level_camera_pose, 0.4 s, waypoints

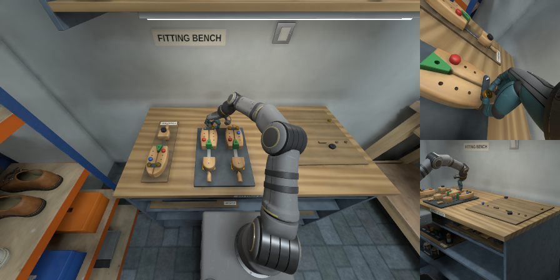R 12 561 570, 0 100 0, -93 0 37, 8, tips 14 22 91, 15 50 92, 5 36 62. Base. Head 0 49. Camera 622, 0 76 65, 100 0 0
R503640392500600500407500537008t500500500i500500500m500500500 B500500500 E500500

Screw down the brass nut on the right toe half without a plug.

R504641392500600499468501595000t501508497i501495497m501500496
